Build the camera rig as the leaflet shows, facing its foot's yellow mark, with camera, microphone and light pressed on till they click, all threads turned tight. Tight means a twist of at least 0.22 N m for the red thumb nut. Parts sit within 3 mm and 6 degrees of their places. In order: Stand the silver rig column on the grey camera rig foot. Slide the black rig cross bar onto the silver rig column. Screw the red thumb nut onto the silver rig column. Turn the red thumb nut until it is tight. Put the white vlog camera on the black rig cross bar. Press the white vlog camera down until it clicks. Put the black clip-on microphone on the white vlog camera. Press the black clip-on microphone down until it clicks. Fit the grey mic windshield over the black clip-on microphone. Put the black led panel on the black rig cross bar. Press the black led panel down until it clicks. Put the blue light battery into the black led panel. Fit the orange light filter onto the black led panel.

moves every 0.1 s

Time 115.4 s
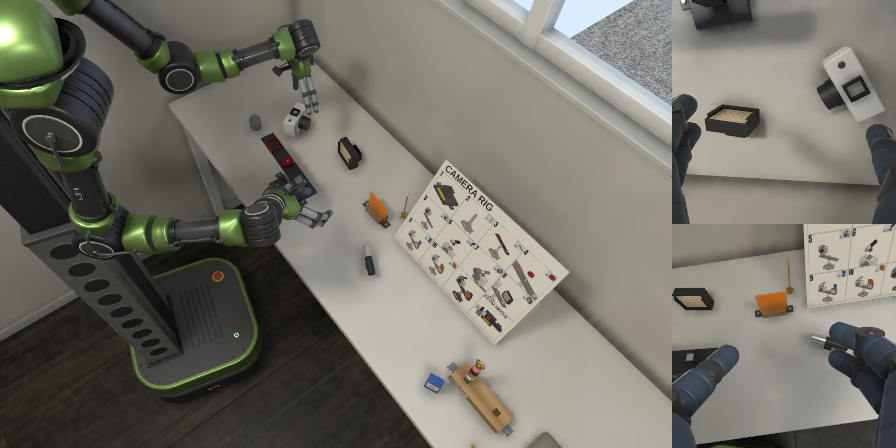C558 R486760424565565541553500415070t500456646i512542647m488542647e373732387 L474781539506598481461520590126t500574645i512427647m488427647e396723504

hold
hold
hold
L499500501
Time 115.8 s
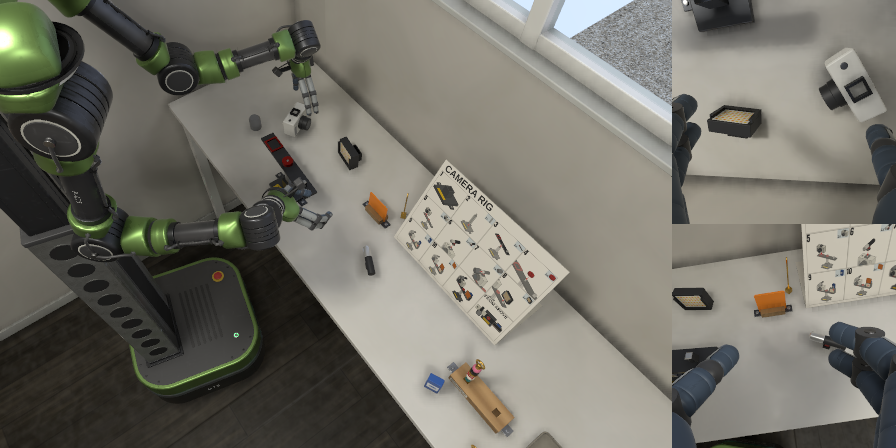C558 R486760423565564541553500415070t500456646i512542647m488542647e373732387 L474780537506598481461520590126t500574645i512427647m488427647e396723504

hold
hold
hold
hold
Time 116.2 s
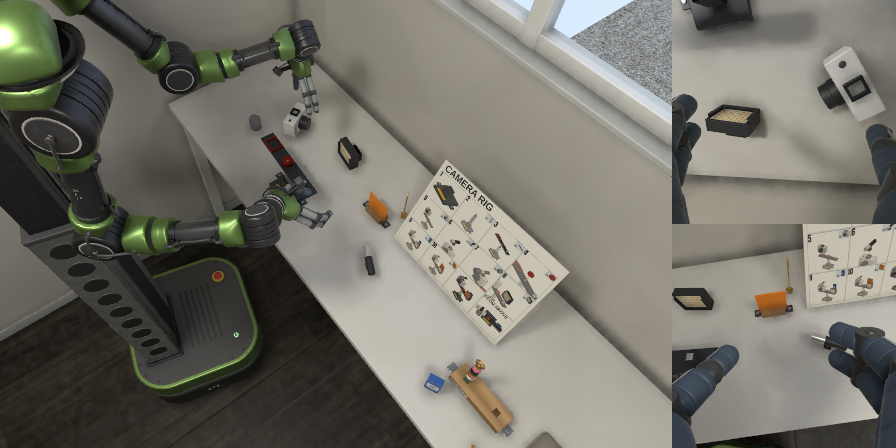C558 R486760424565565541553500415070t500456646i512542647m488542647e373732387 L474781538506598481461520590126t500574645i512427647m488427647e396723504

hold
L498501501501504501500
L498503504502509502500
L496506508504515503500
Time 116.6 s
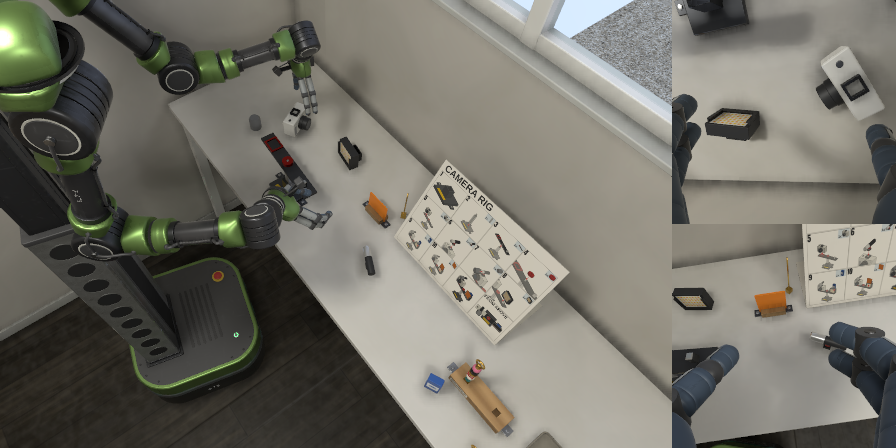C558 R486760424565564541553500415070t500456646i512542647m488542647e373732387 L474781539504598482466519592126t500574645i512427647m488427647e396723504

L495508511505519503500
L494509512505521503500
L494510512505522504500
L494510513506523504500
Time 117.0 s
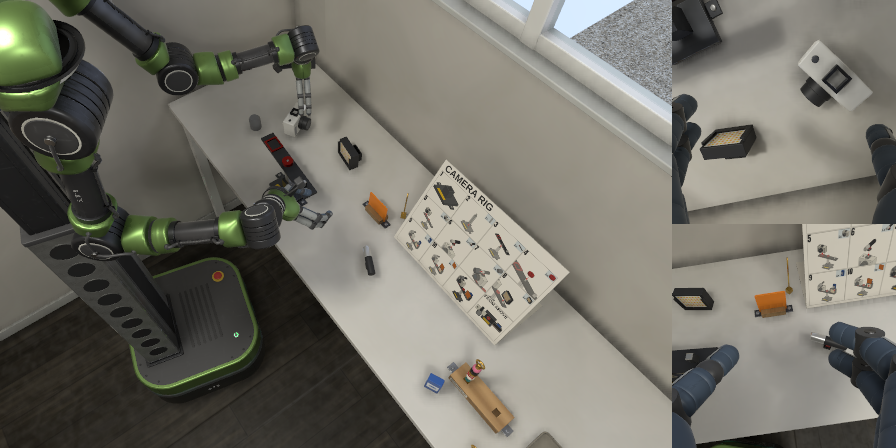C558 R486760424565564541553500415070t500456646i512542647m488542647e373732387 L472784543496599487487512598126t500574645i512427647m488427647e395723504

L493511513506523504500
L493512513506523504500
L493513513506523504500
L493515513506523504500
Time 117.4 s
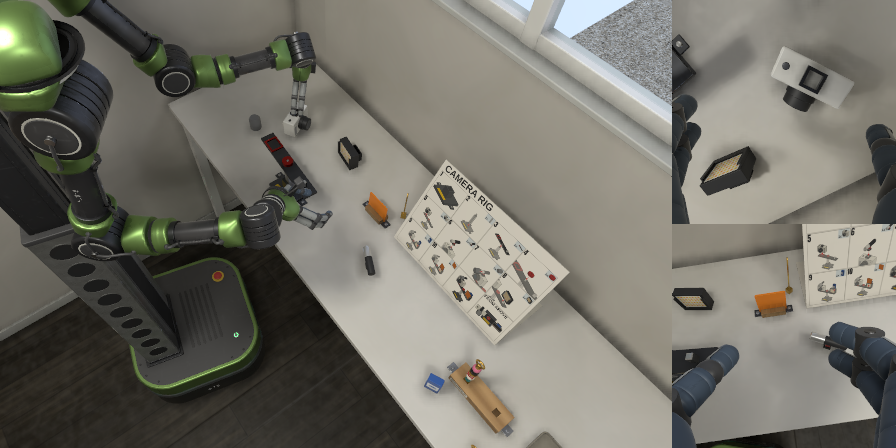C558 R486760424565564541553500415070t500456646i512542647m488542647e373732387 L470789547489599495513506599126t500574645i512427647m488427647e393724503

L493516513506522503500
L493518512505521503500
L492519511505519503500
L493518509504516503500
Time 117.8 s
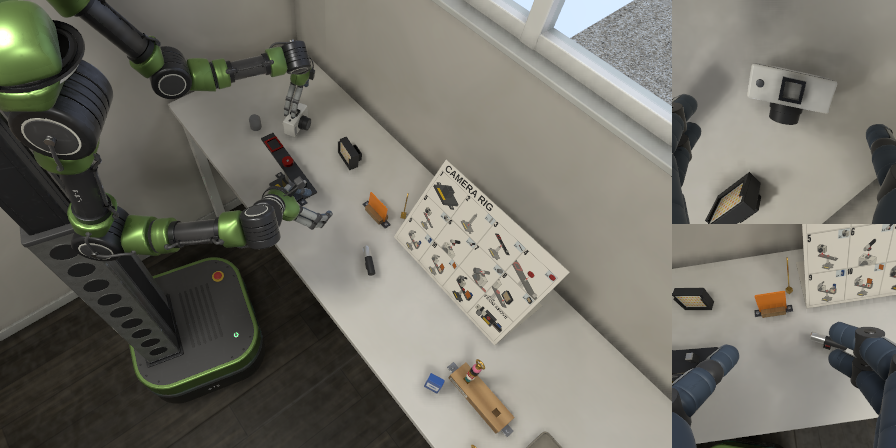C558 R486760424565564541553500415070t500456646i512542647m488542647e373732387 L468795552485599504535502594126t500574645i512427647m488427647e391725503

L495515507503512502500
L497510504502508501500
hold
hold
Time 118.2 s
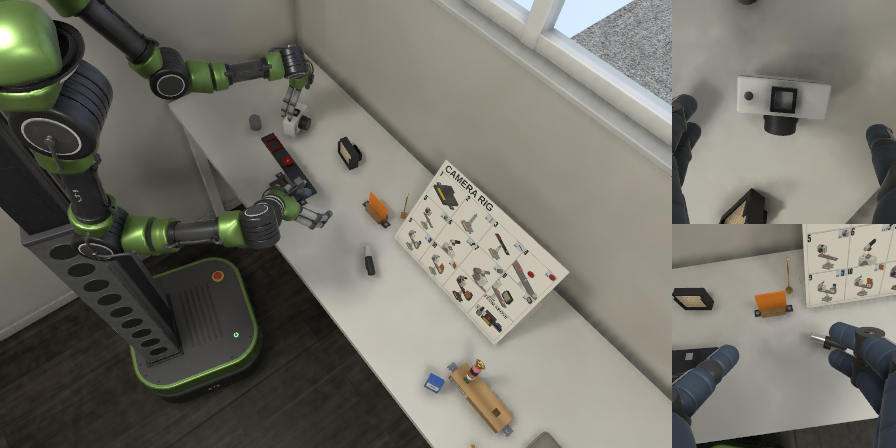C558 R486760424565564541553500415070t500456646i512542647m488542647e373732387 L467798553484598507543500590126t500574645i512427647m488427647e389726503

hold
hold
L498507499
L497515499
L495525499
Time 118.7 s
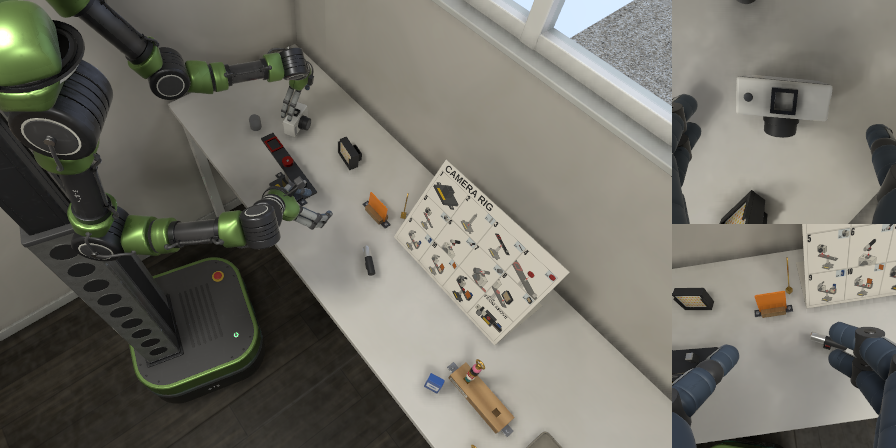C558 R486760424565564541553500415070t500456646i512542647m488542647e373732387 L467800553484598508543500590126t500574645i512427647m488427647e389726503

L495530500
L494533501
L495533501
L495530501
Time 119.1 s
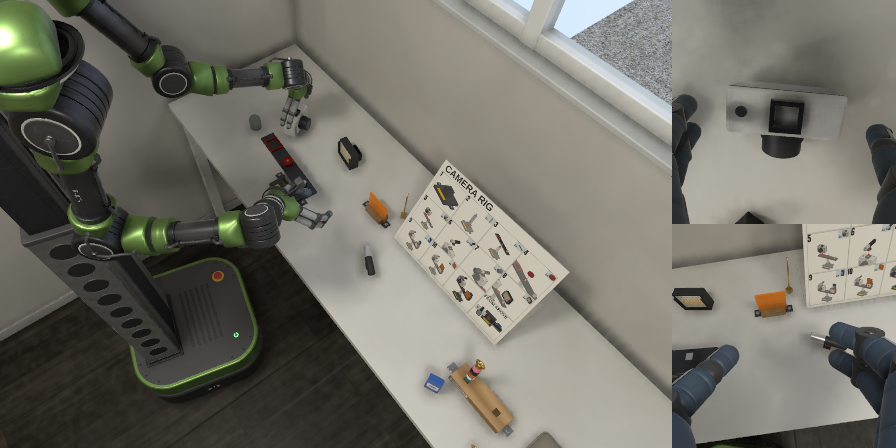C558 R486760424565564541553500415070t500456646i512542647m488542647e373732387 L466810553484598508543500590126t500574645i512427647m488427647e391725504

L496526501t500495500i500504500m500504500
L496519501i500505500m500505500
L497514501t500495500i500505500m500505500
Lt500497501i500502501m500502501
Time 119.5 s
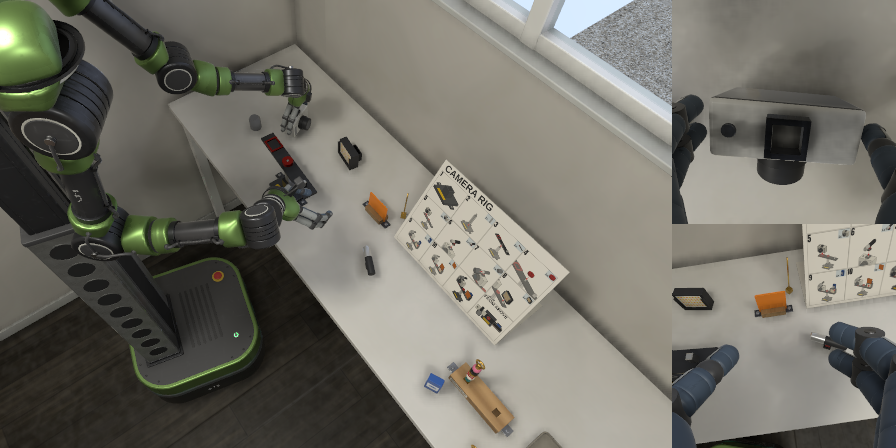C558 R486760424565564541553500415070t500456646i512542647m488542647e373732387 L465817554484598508543500590120t500569646i512432647m488432647e394723505

Lt500487503i500510502m500510502
Lt500496501i500503501m500503501
Lt500490501i500508501m500508501
Lt500481502i500514502m500514502
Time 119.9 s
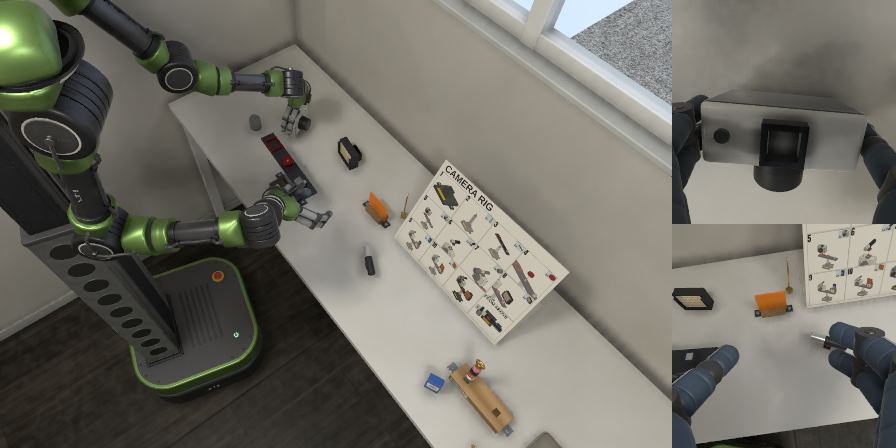C558 R486760424565564541553500415070t500456646i512542647m488542647e373732387 L465819554484598508543500590106t500562647i512438648m488438648e395723506

Lt500467501i500525502m500525502
Lt500468500i500525502m500526502
Lt500467497i500529500m500529500
hold
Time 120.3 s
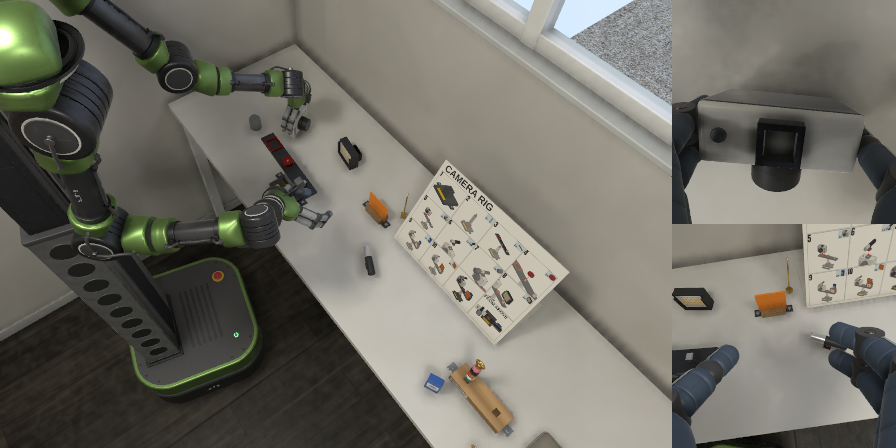C558 R486760424565564541553500415070t500456646i512542647m488542647e373732387 L465819554484598507543500590098t500555647i512441649m488441648e395723506

Lm500530500
Lm500529500
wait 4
L500499499
hold
hold
hold
L500490499
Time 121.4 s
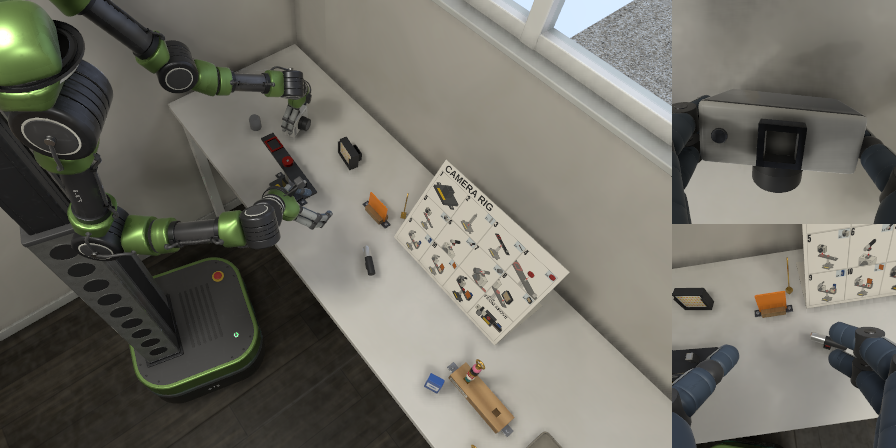C558 R486760424565564541553500415070t500456646i512542647m488542647e373732387 L465819554484598508543500590098t500556647i512441648m488441648e395723506

L499481499500499499500
L499469498499496496500
L497463497496492493500
L496460495494487489500
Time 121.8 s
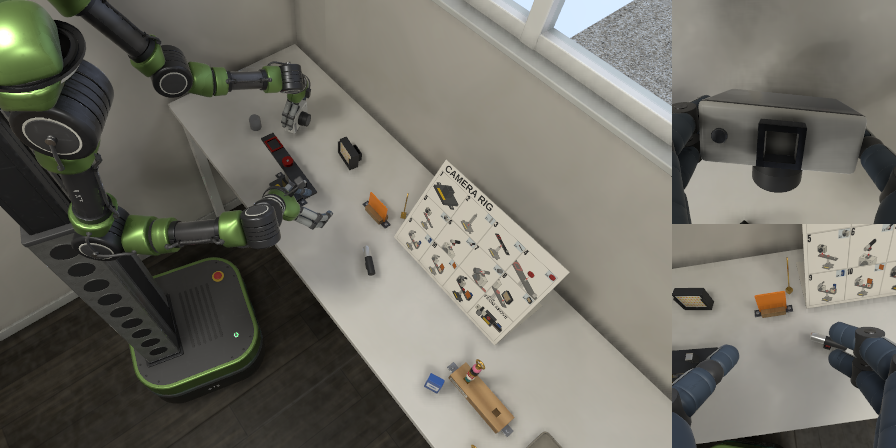C558 R486760424565565541553500415070t500456646i512542647m488542647e373732387 L465812553487599506540500592098t500556647i512441648m488441648e390726504

L495464494492484487500
L494468493491482486500
L494472493491482485500
L494475492491481485500
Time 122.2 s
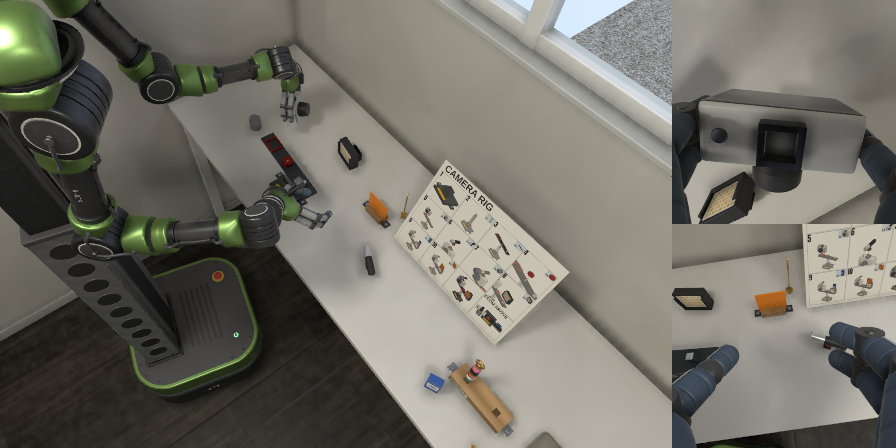C558 R486760424565564541553500415070t500456646i512542647m488542647e373732387 L464801551502600496523504597098t500556647i512441648m488441648e381729502

L495476491491481485500
L494478491490481486500
L494478491490481486500
L494480491490481486500
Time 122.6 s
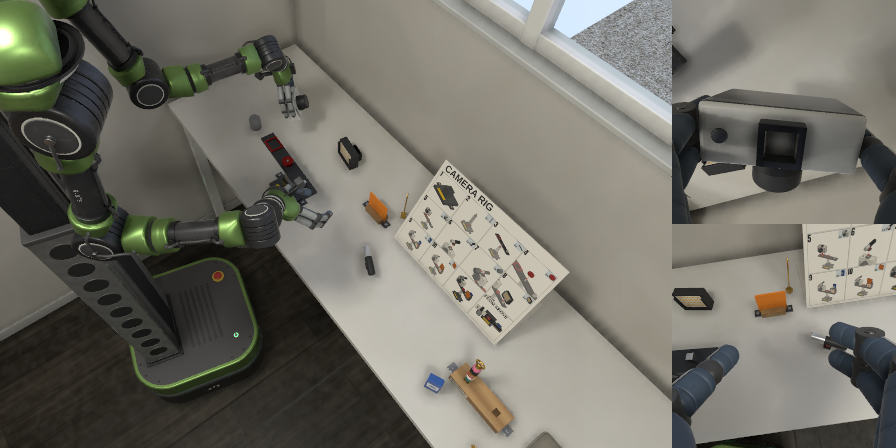C558 R486760424565564541553500415070t500456646i512542647m488542647e373732387 L463794548520597487503512599098t500556647i512441648m488441648e374731499

L494481491490481486500
L494482491490480487500
L494482491490480487500
L494483490490480488500
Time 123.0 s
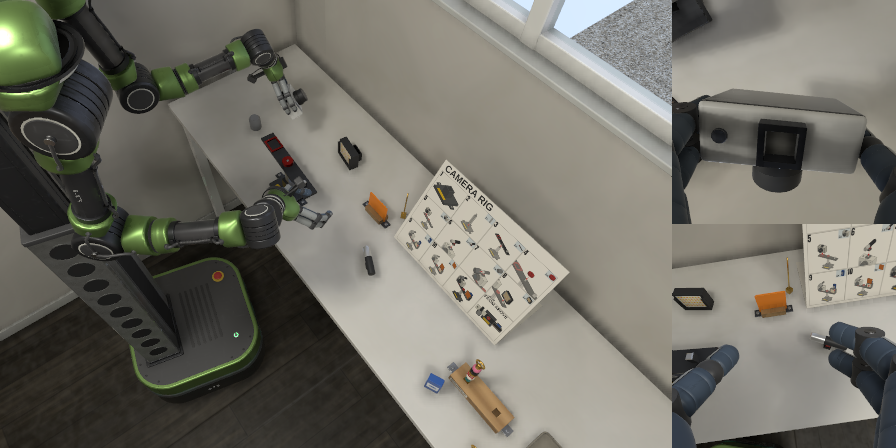C558 R486760424565564541553500415070t500456646i512542647m488542647e373732387 L461788546538591484484524596098t500556647i512441648m488441648e367733497

L494484490490480488500
L494485490490480488500
L494486489489480488500
L494486489489480488500
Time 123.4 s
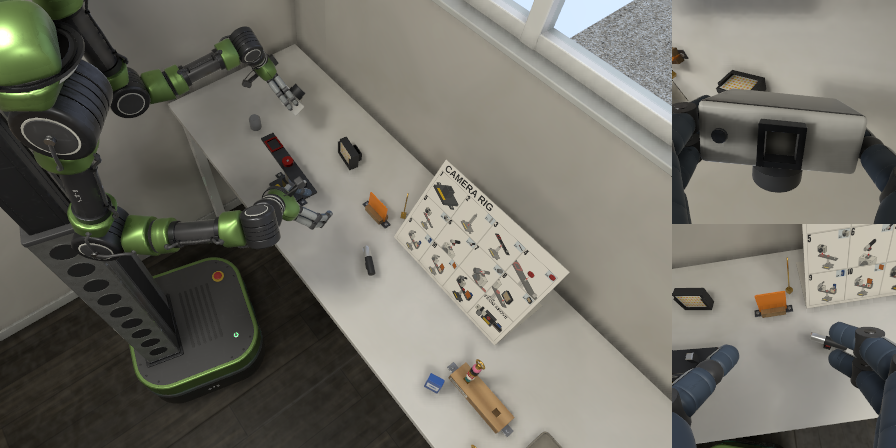C558 R486760424565564541553500415070t500456646i512542647m488542647e373732387 L460783543553583484467538587098t500556647i512441648m488441648e361734494

L494487489489480489500
L494487489489480489500
L494487489489480489500
L494488489488480489500
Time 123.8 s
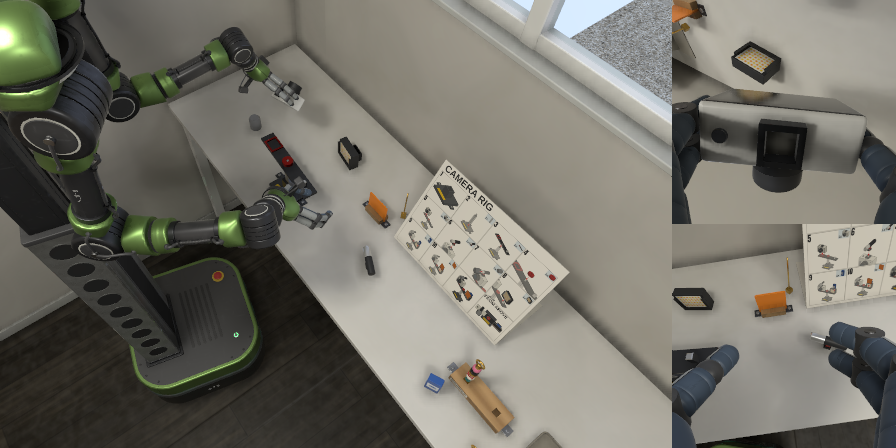C558 R486760424565564541553500415070t500456646i512542647m488542647e373732387 L459779539566574488455552572098t500556647i512442648m488441648e355734490

L494488489488479490500i500527500m500527500
L494489488488479490500
L494489488488479491500
L494490488488480491500
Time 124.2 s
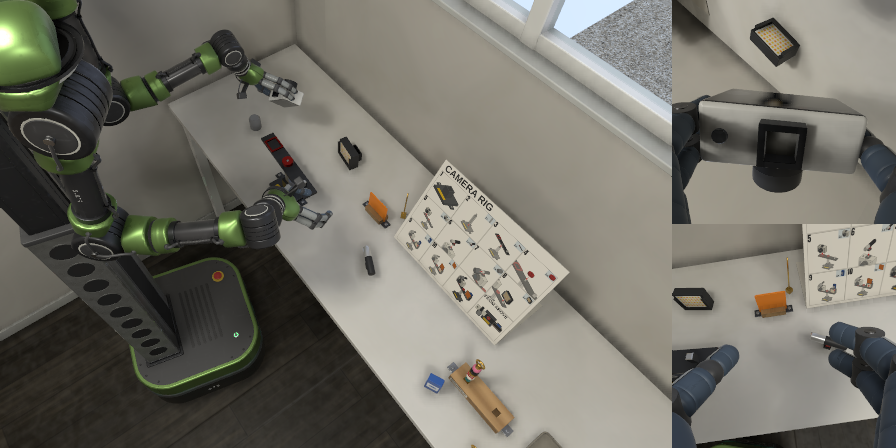C558 R486760424565564541553500415070t500456646i512542647m488542647e373732387 L458776536576565495447566552098t500556647i512442648m488441648e349734487

L495490488488480491500
L494491488488480492500
L495491488487479492500
L494491488487479492500
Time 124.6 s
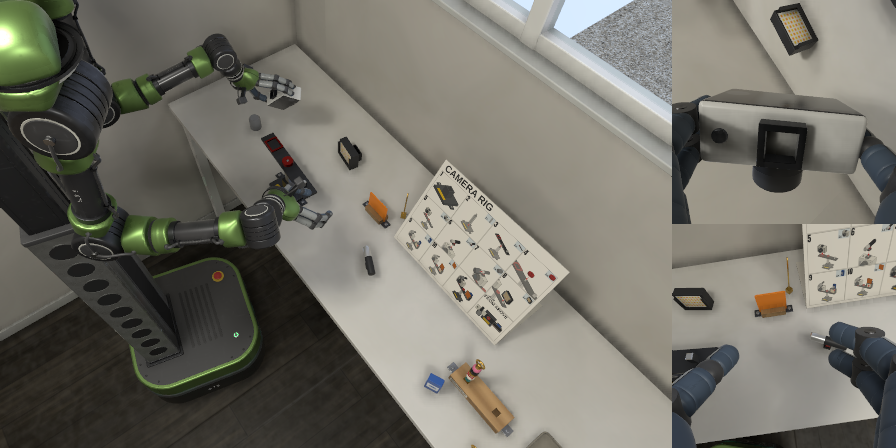C558 R486760424565564541553500415070t500456646i512542647m488542647e373732387 L456773532581558505444577530098t500556647i512442648m488441648e344734484

L495491488487479492500
L495492488487480493500
L495492488486480493500
L495493487486480494500
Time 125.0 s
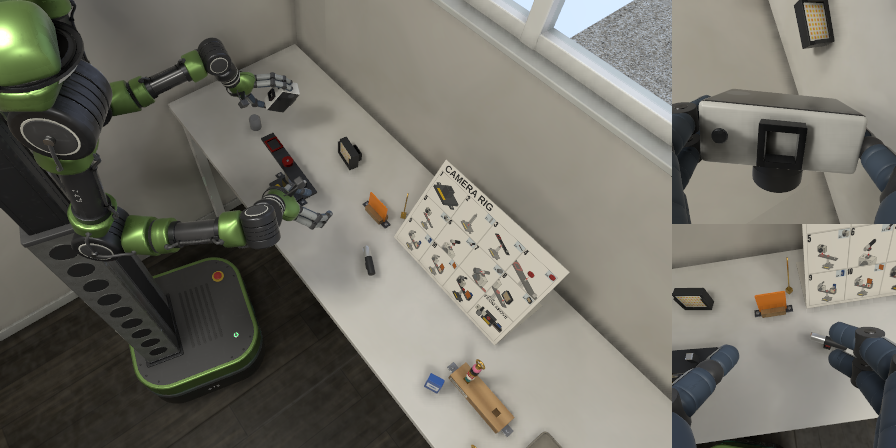C558 R486760424565564541553500415070t500456646i512542647m488542647e373732387 L455771529583553516446584505098t500556647i512442648m488441648e340733483

L495493488486479494500
L495493487486479495500
L495494488486479496500
L495494487485480496500
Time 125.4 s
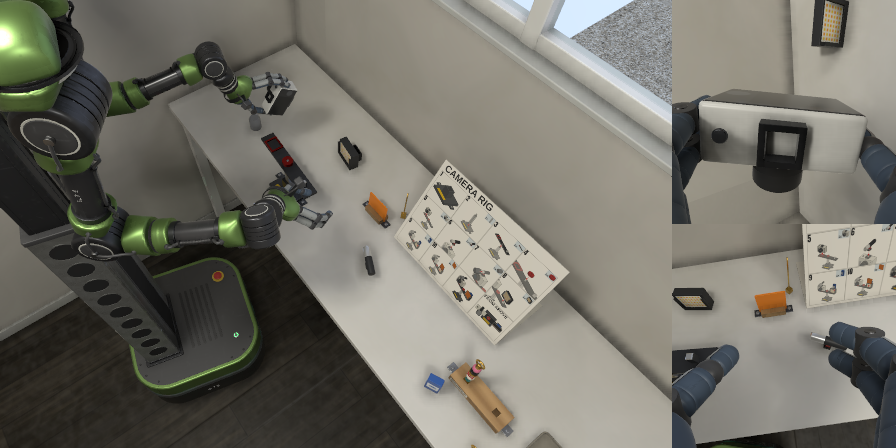C558 R486760424565564541553500415070t500456646i512542647m488542647e373732387 L454769525581552528453586479098t500556647i512442648m488441648e337732483

L495495488485480496500
L495495488485480496500
L495495488485480497500
L496496488485480498500
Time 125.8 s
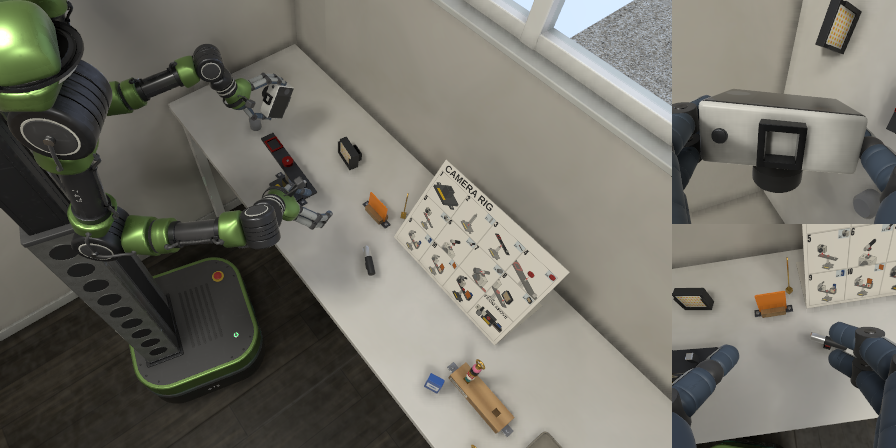C558 R486760424565564541553500415070t500456646i512542647m488542647e373732387 L453767522576554537464582455098t500556647i512442648m488441648e335732483

L495497488485480498500
L496497488484480498500
L495497488484480499500
L496497488484480499500
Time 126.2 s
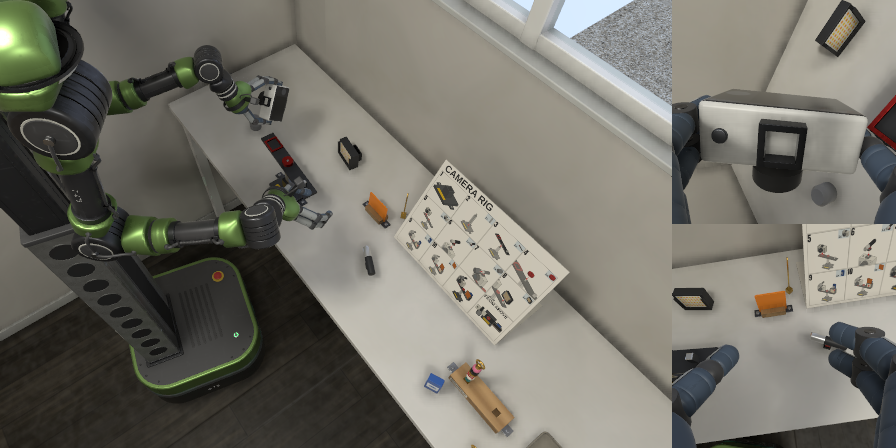C558 R486760424565564541553500415070t500456646i512542647m488542647e373732387 L451767518568560543477573435098t500556647i512442648m488441648e335732484

L496498488484480500500
L496499488484481500500
L496500488483481501500
L496500488483481501500
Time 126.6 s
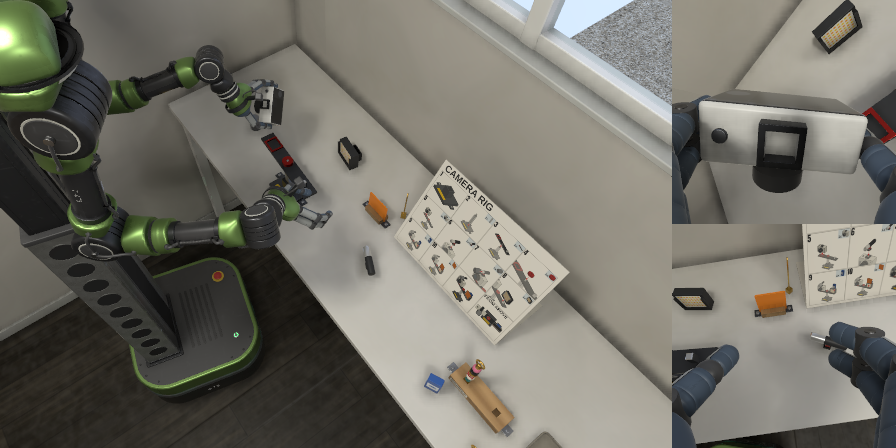C558 R486760424565564541553500415070t500456646i512542647m488542647e373732387 L450767515558568545493559420098t500556647i512442648m488441648e336732485

L496501489483481502500
L496502489483481502500
L496503489483482503500
L496504489482482503500
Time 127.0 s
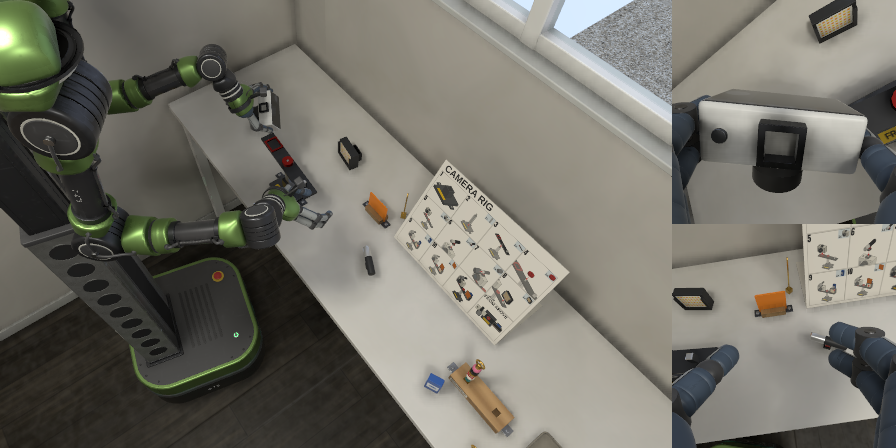C558 R486760424565564541553500415070t500456646i512542647m488542647e373732387 L449768511546578542510543410098t500556647i512441648m488441648e338733486

L496505489482482504500
L496507490482482505500
L496507490483484505500
L497505493488488503500
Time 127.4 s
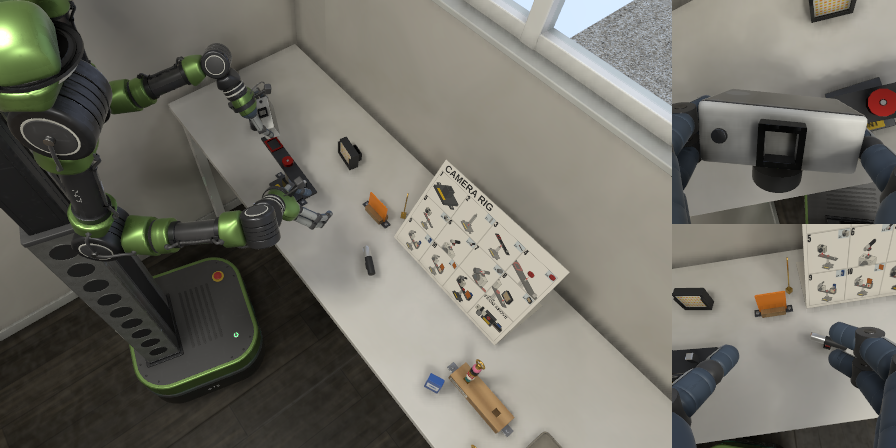C558 R486760424565564541553500415070t500456646i512542647m488542647e373732387 L447771508534588534527525407098t500556647i512441648m488441648e341733486

hold
hold
L498499499499500500500
hold
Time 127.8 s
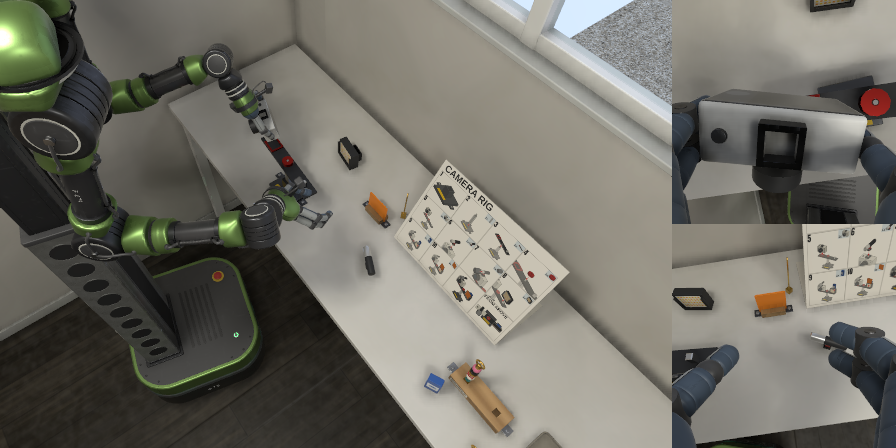C558 R486760424565564541553500415070t500456646i512542647m488542647e373732387 L447772507531590531532520407098t500556647i512441648m488441648e341733486

hold
L499498500500500500500
L499501498497497501500
L498505496492492503500
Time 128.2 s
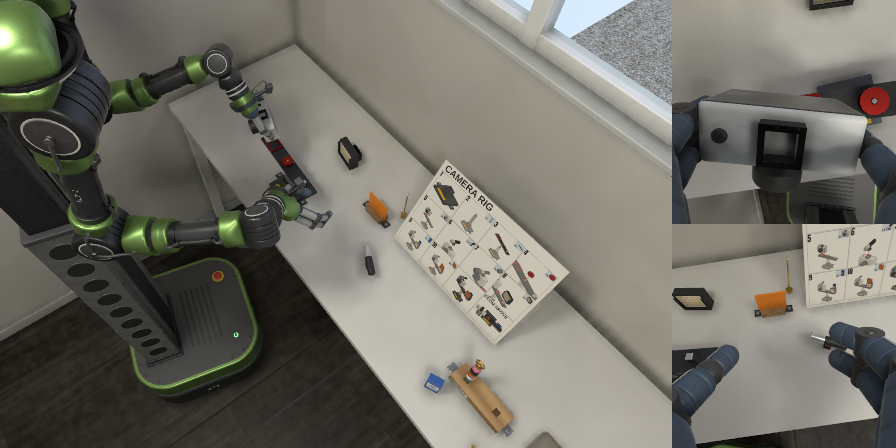C558 R486760424565564541553500415070t500456646i512542647m488542647e373732387 L447772507530591529533519407098t500556647i512441648m488441648e342733486

L497511493486487505500
L496515492483485506500
L496517492483485507500
L497515493486488506500
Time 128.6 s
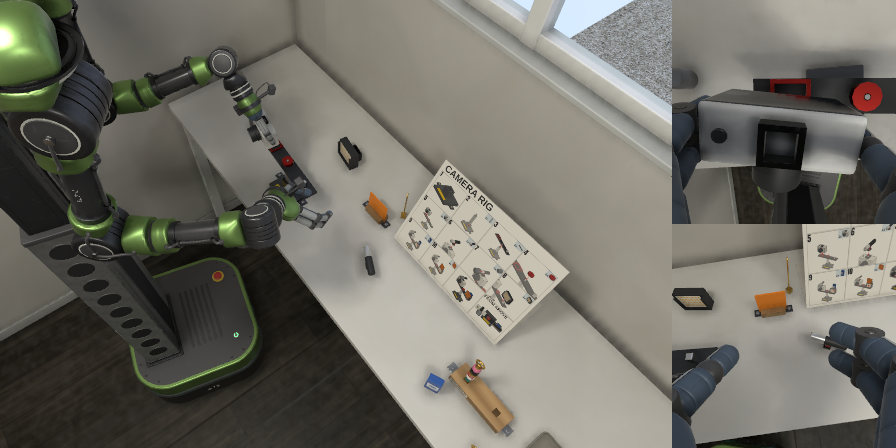C558 R486760424565564541553500415070t500456646i512542647m488542647e373732387 L446778504520597516546506412098t500556647i512441648m488441648e344734487

L498512495489491505500
L498509496492494503500
L498506497495496502500
hold
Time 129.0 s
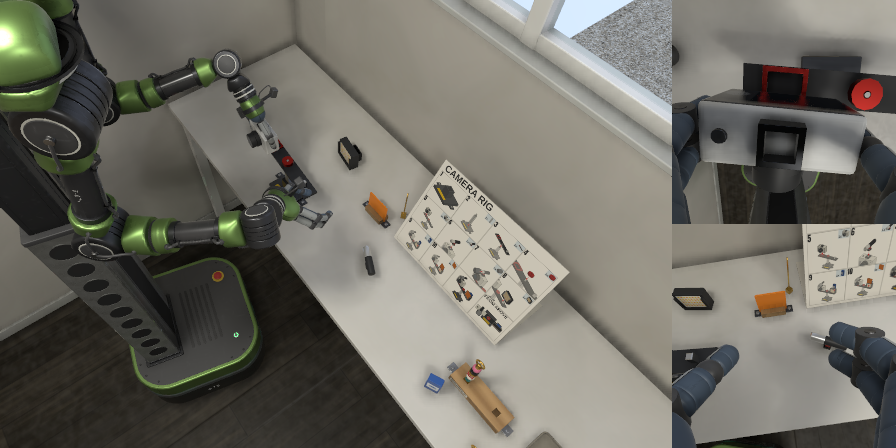C558 R486760424565564541553500415070t500456646i512542647m488542647e373732387 L446781503515598509553500415098t500556647i512441648m488441648e346734487

hold
hold
L499499500
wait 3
L498499499
hold
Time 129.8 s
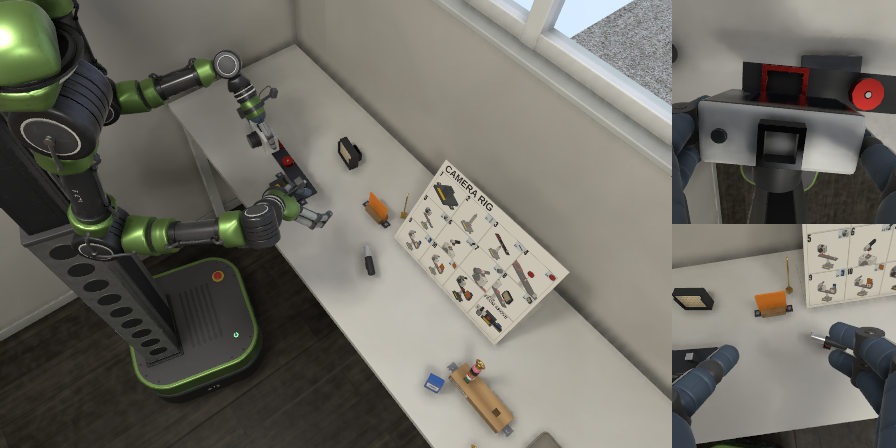C558 R486760424565564541553500415070t500456646i512542647m488542647e373732387 L446781503515598509553500415098t500556647i512441648m488441648e346734487

hold
hold
L505499503
L510499506501499501500
L515501508
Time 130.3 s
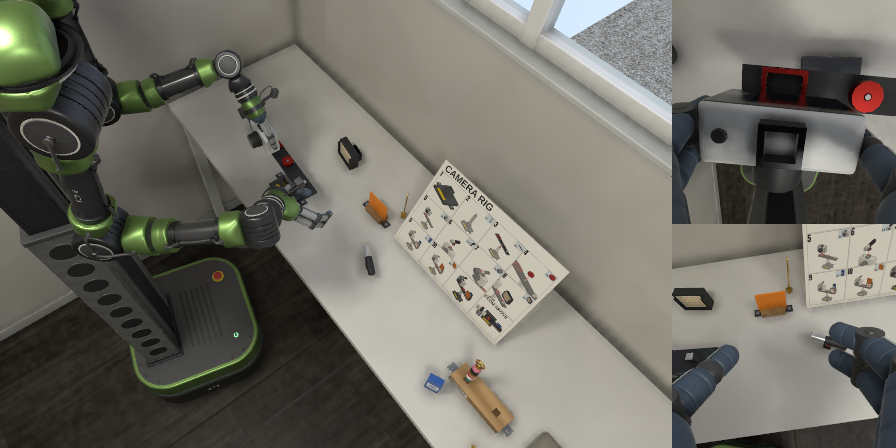C558 R486760424565564541553500415070t500456646i512542647m488542647e373732387 L447782503515598509553500415098t500556647i512441648m488441648e347734487

L514503508502499502500
L511505506
L506506504
L502505501
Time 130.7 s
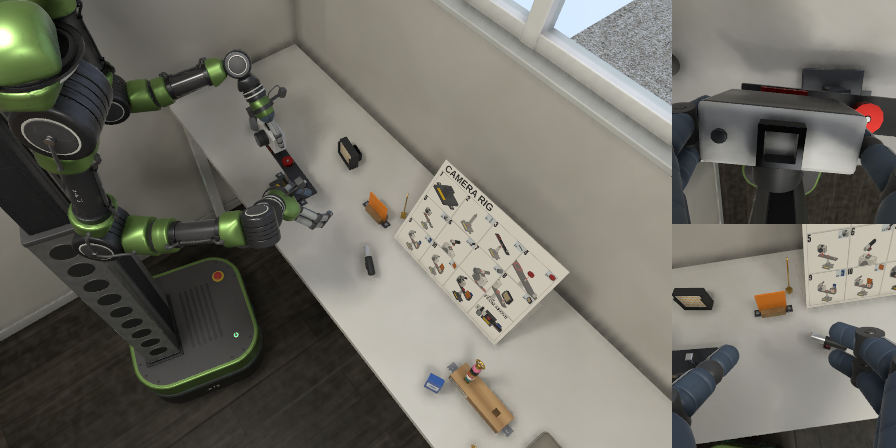C558 R486760424565565541553500415070t500456646i512542647m488542647e373732387 L451783506513599511554502416098t500556647i512441648m488441648e352734489

L499504500t500466499i500526500
L499503500
L499503500
L499504501499500499500
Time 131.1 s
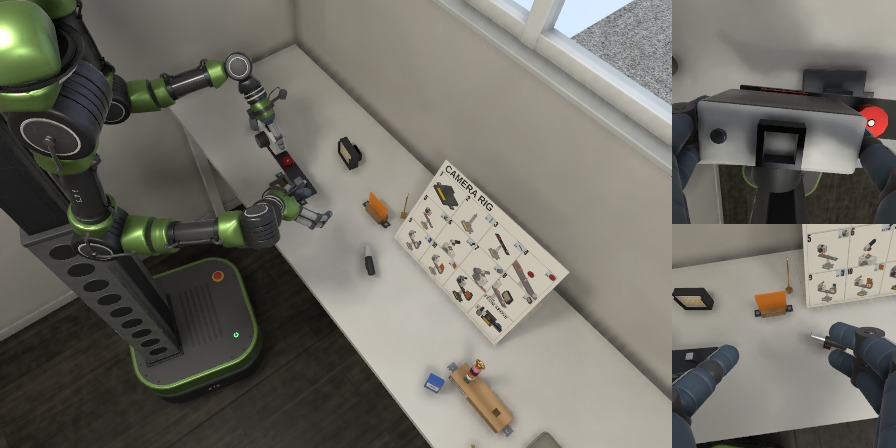C558 R486760424565564541553500415070t500456646i512542647m488542647e373732387 L451785506513599511554502416098t500556647i512441648m488441648e352734489

L498505501
L497505502498500499500
L497505501498500499500
hold
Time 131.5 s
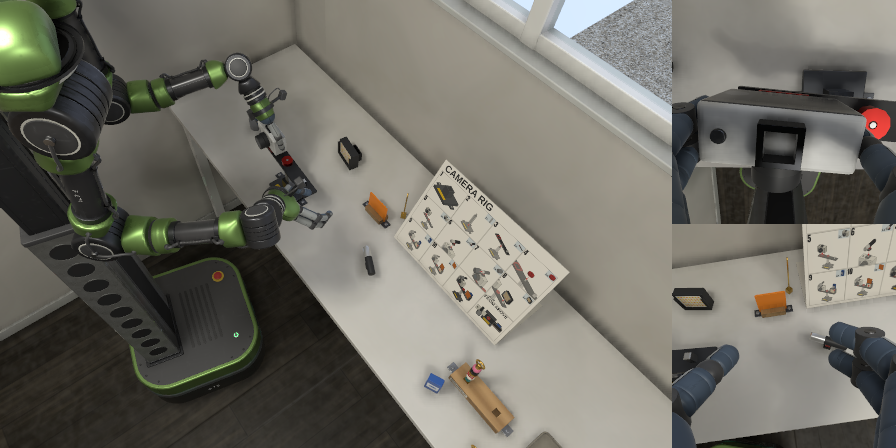C558 R486760424565564541553500415070t500456646i512542647m488542647e373732387 L451787506514599509554500416098t500555647i512441648m488441648e352734489

L498503500
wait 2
Lt500475500i500521501m500521501
Lt500492501i500507501m500507501
Lt500501500i500499500m500499500
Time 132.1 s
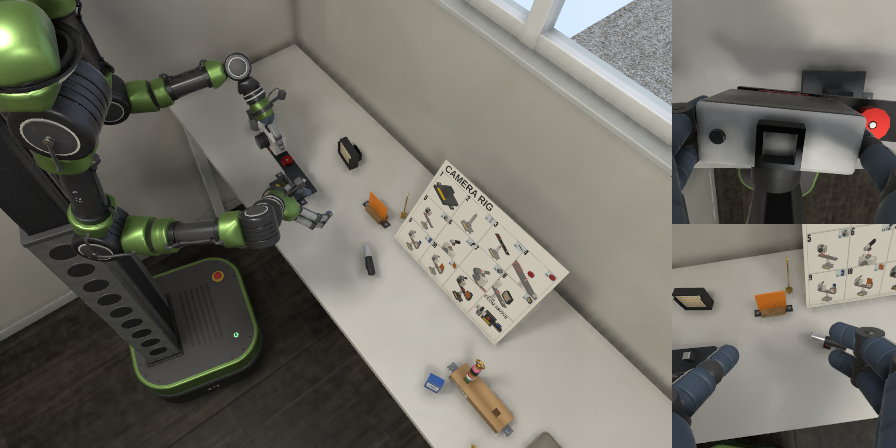C558 R486760424565564541553500415070t500456646i512542647m488542647e373732387 L451787507515599508554499416099t500556647i512440647m488440647e352734489

Lt500502500i500498500m500498500
Lt500503500i500497500m500497500
Lt500504501i500496501m500496501
Lt500510500i500495500m500495500
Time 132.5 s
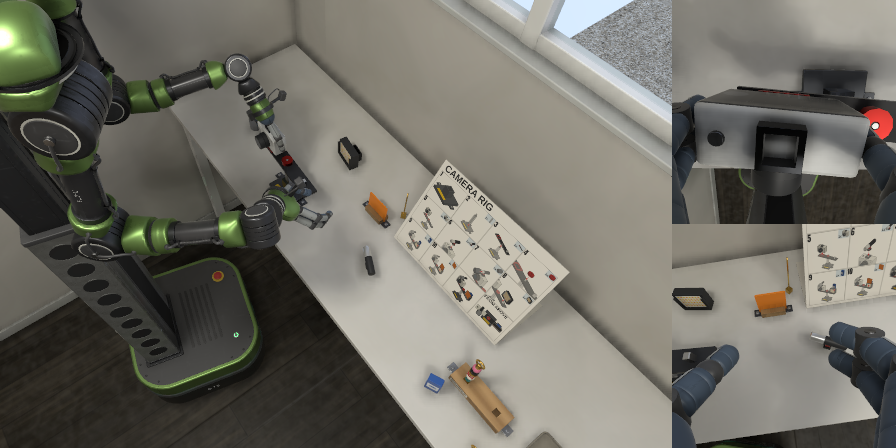C558 R486760424565565541553500415070t500456646i512542647m488542647e373732387 L451788507514599508554499416109t500561647i512435648m488435648e352734489

Lt500509499
Li500498499
Lm500499499
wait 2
L499489500
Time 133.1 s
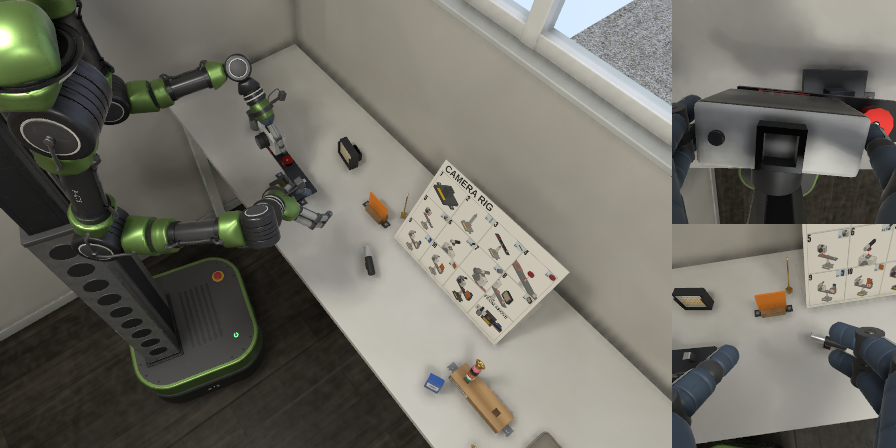C558 R486760424565564541553500415070t500456646i512542647m488542647e373732387 L451788506514599508554499416119t500569646i512432647m488433647e352734489

L498477502
L495465506
L491460512
L484468522
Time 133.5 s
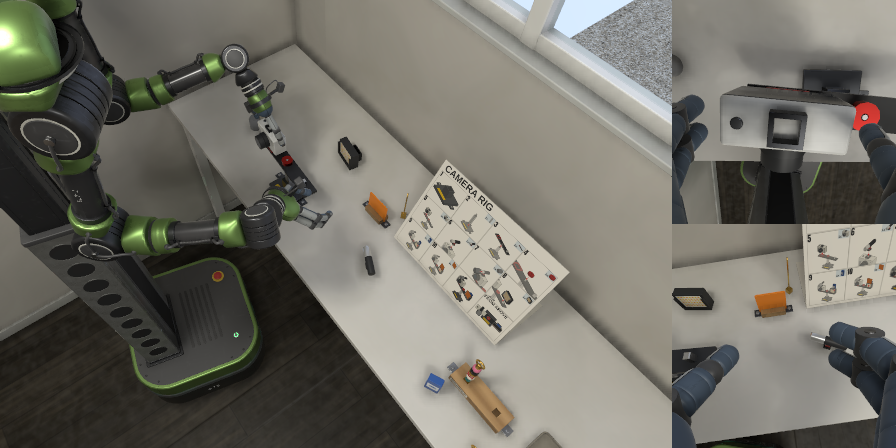C558 R486760424565564541553500415070t500456646i512542647m488542647e373732387 L450779508514599508554499416119t500569646i512432647m488432647e352734489

L479480531
L476493536
L477501535
L484507524
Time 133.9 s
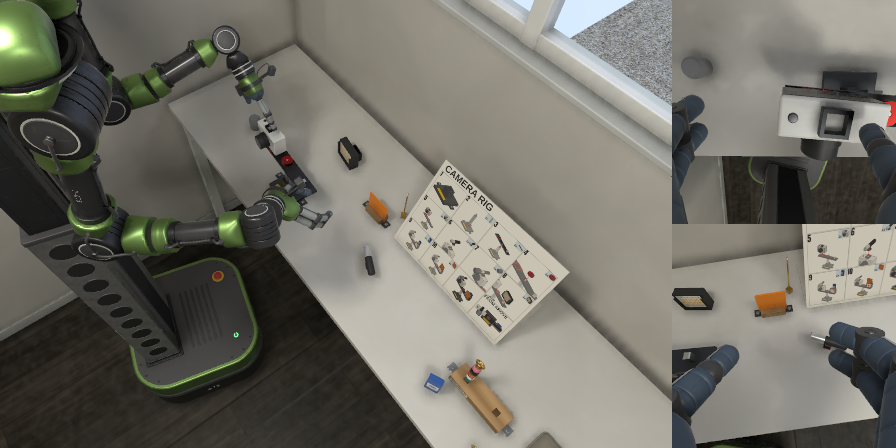C558 R486760424565564541553500415070t500456646i512542647m488542647e373732387 L443774518515599508554499416119t500569646i512432647m488432647e351734488

L491510513
L496510504
L498508500
L499508500501500500500
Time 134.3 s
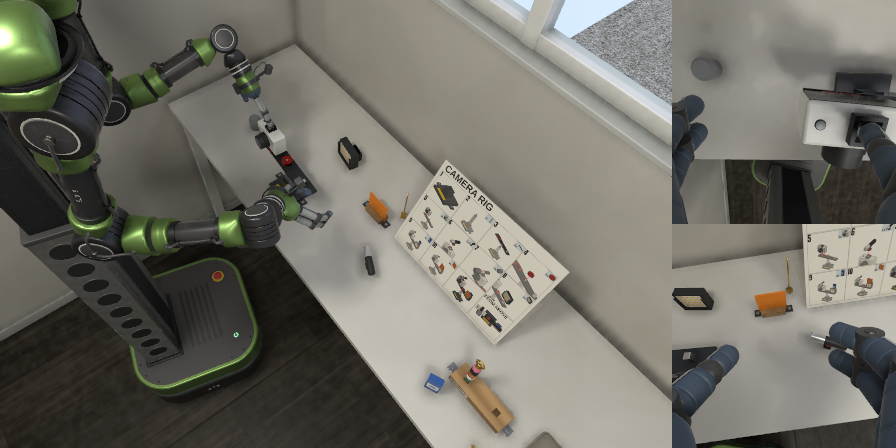C558 R486760424565564541553500415070t500456646i512542647m488542647e373732387 L441777522514599508554499416119t500569646i512432647m488432647e351734487

L499509500502500501500
L499511500504500502500
L498513500505500503500
L499518499506500504500
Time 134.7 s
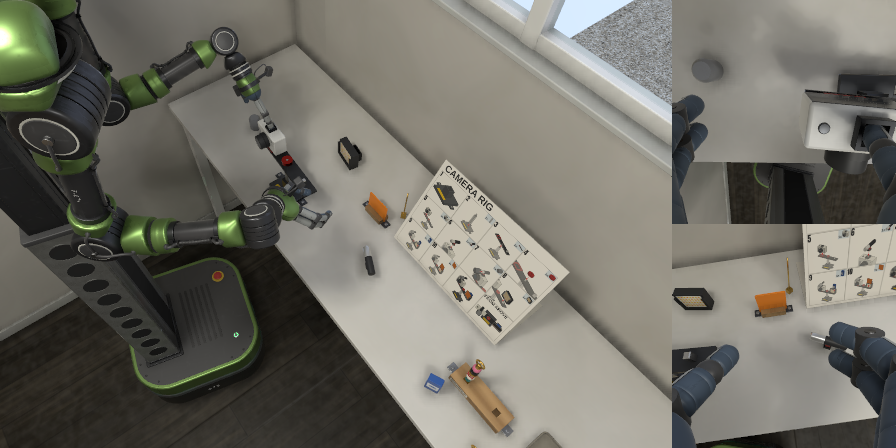C558 R486760424565564541553500415070t500456646i512542647m488542647e373732387 L441779522514598510553501416122t500571645i512432647m488432647e350734487

L499521499506500505500
L499523499507500506500t500494502
L499525499t500492503
L499525498508499507500t500490504
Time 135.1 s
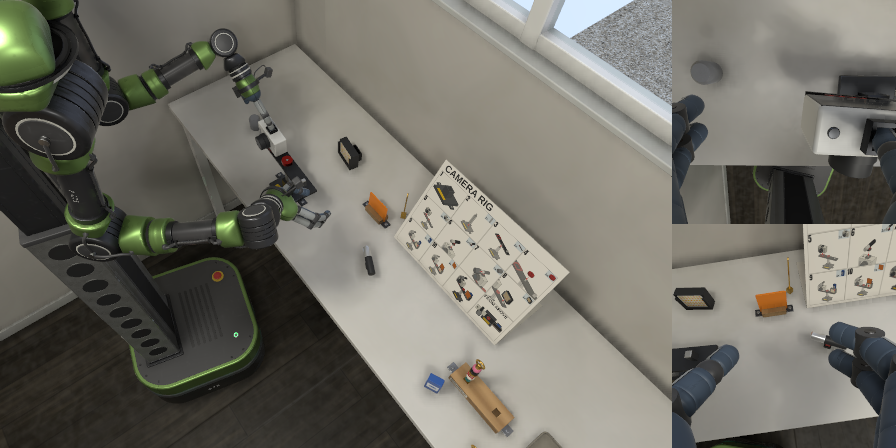C558 R485760424565564541553500415070t500456646i512542647m488542647e373731387 L441780522516598510553500415126t500577642i512432647m488432647e350734487

Lt500487506
Lt500485507
Lt500483507
L498522499t500481507
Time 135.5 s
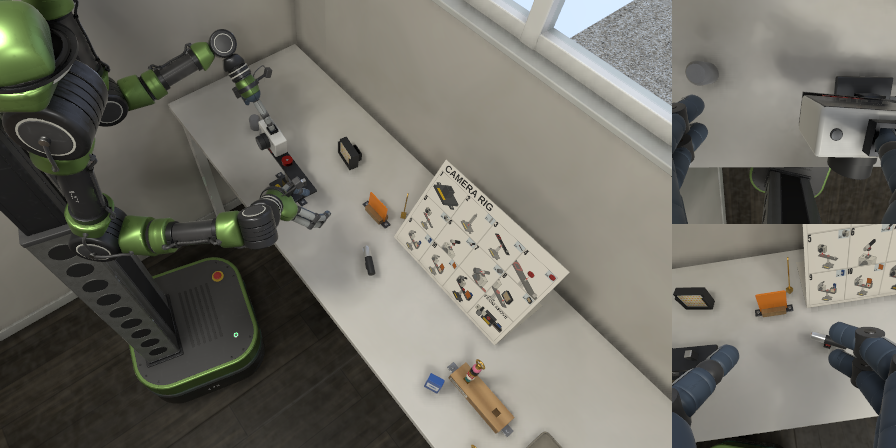C558 R485760423565564541553500415070t500456646i512542647m488542647e373732387 L441780522518598509553498415126t500577642i512432647m488432647e350734487

Lt500480507
L498517500508499509500t500478507
L498507500505499507500t500477508
L498500500503499505500t500477507
